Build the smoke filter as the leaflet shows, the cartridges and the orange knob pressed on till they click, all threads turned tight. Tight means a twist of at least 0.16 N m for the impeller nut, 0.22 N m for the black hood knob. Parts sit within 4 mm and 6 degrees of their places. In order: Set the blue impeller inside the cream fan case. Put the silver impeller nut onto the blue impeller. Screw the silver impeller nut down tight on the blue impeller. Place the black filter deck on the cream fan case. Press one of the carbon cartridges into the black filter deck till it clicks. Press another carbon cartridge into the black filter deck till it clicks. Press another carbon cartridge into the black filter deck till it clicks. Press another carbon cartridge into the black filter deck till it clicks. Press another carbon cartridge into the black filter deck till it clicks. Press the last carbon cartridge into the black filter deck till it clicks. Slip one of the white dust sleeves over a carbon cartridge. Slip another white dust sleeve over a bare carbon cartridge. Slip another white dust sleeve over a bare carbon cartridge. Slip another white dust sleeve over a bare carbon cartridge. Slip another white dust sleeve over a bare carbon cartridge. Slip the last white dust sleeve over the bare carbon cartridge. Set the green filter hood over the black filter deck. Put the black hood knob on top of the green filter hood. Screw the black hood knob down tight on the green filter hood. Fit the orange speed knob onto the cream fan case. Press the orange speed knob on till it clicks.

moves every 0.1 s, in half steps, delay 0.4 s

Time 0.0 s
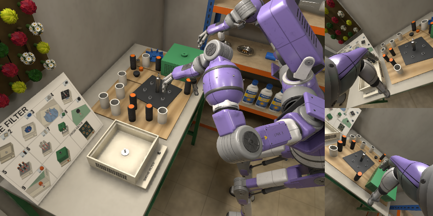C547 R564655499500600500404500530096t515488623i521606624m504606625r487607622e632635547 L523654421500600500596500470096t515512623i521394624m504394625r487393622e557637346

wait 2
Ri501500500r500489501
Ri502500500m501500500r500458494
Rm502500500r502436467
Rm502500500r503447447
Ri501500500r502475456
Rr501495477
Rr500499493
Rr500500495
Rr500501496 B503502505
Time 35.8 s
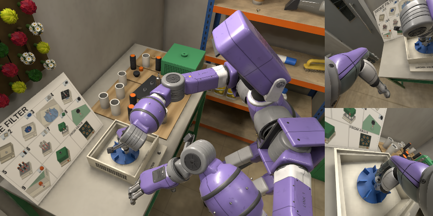C547 R468709391499600500478500598018t513530624i524563625m506563625r490542556e517658427 L498673328500600500599500511096t515512623i521394624m504394625r487393622e575650282

R500500500
hold
hold
hold
R500500500500500500500t506514496
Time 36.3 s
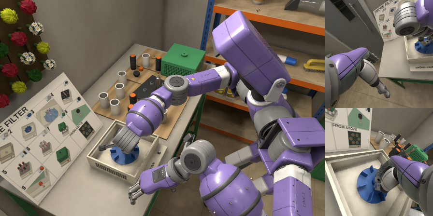C547 R468709391498600500487500599018t513530624i524563625m506563625r490543556e518657424 L498673328500600500599500511096t515512623i521394624m504394625r487393622e575650282

hold
hold
hold
R497500501499498497500t503512497
R497498503499496497500t501506499i499497499m500497499
R497498503499492497500t500499500i500501500m500501500
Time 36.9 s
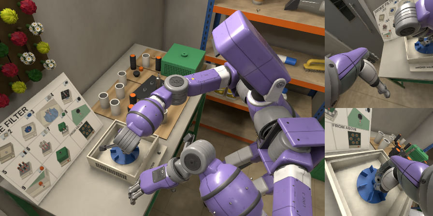C547 R468709391498600500487500599018t515530624i524564625m506563625r490543556e518657424 L498673328500600500599500511096t515512623i521394624m504394625r487393622e575650282

R497498501499482497500
R496492500501446498500t500499500i500502500m500502500e484478554
R496488500501410496500t501499500i500503500m500502500e480460589
R499490504501390496500t500497500i500505500m500504500e481458604
R503496503500382496500t500497499e487478615
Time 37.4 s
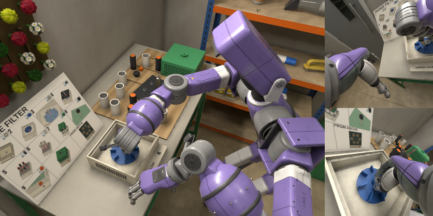C547 R468709391498600500484500599020t515528624i524564625m506563625r490543556e518657426 L498673328500600500599500511096t515512623i521394624m504394625r487393622e575650282

R501498503499376497500
R500500500498376499500
R500498500498378499500m500501500r500498504e513498609
R502498501498378499500t500500501m500501500r500498506
R500498500498386499500i500501500r500497507
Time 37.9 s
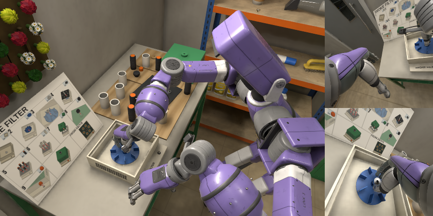C547 R467708391501600500420500560029t515524624i524569625m506568625r490543556e514650447 L498673328500600500599500511096t515512623i521394624m504394625r487393622e575650282

R497500501498398499500m500501500r500499506e515508552
R496498500496408499500
R496496500496412500500
R498498499496414500500r500500501
R496500499498412499500
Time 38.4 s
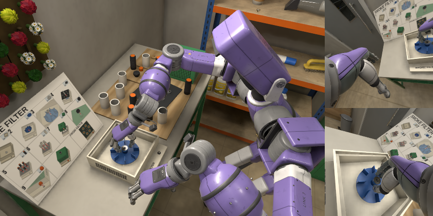C547 R468708392501600501414502449032t515523624i524570625m506570625r490540562e517652474 L498673329500600500599500511096t515512623i521394624m504394625r487393622e575649282

R496504499498408499500e489562449
R498508499498406499500r500500501e487562425
R502510501498432499500e491536437
R503502499
hold
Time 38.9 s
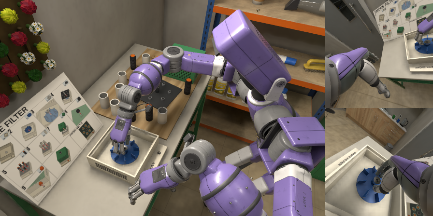C547 R468708392501600500469501405032t515523624i524570625m506570625r490540565e517657474 L498673329500600500599500511096t515512623i521394624m504394625r487393622e575649282

R500500500502500501500
R498500499
hold
hold
hold
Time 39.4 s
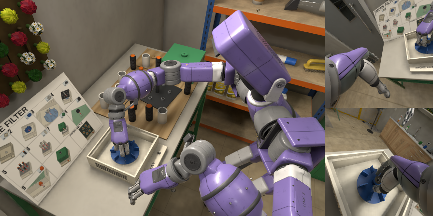C547 R468709392501600499516499401032t515523624i524570625m506570625r490540566e515666463 L498673328500600500599500511096t515512623i521394624m504394625r487393622e575650282

R500500500500504500500t500504500i500496500m500496500
R500500500500506500500t500505500m500495500
R500502500500506500500i500496500m500495500
R500502500500506500500t500504500i500496500m500495500
R500500500500508500500t500504500i500496500m500495500
R500500500500514500500t500499500i500495500m500499500
